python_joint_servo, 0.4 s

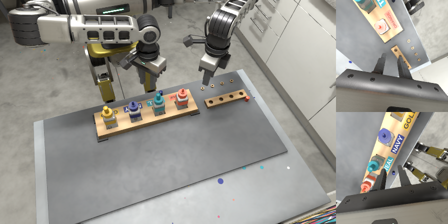R joints 117 3 -100 92 -68 85 136, 376 49 147, 6 -8 -99, -78 -63 0, 32. L joints 111 51 -94 98 -75 100 -89, 442 243 182, 0 -1 -100, -68 74 -1, 32. Torso joints 367. Base. Camera 869 -47 763, -50 18 -85, 31 95 2
right.servo_j([2.033, 0.051, -1.753, 1.608, -1.180, 1.487, 2.377])
right.gripper.move(0.032)
left.servo_j([1.944, 0.891, -1.642, 1.714, -1.304, 1.748, -1.558])
left.gripper.move(0.032)
torso.move(0.367)
base.move(0.000, 0.000, 0.000)

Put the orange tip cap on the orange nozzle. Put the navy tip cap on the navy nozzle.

right.servo_j([1.946, -0.104, -1.777, 1.719, -1.410, 1.358, 1.986])
left.servo_j([1.927, 1.029, -1.753, 1.642, -1.374, 1.682, -0.890])
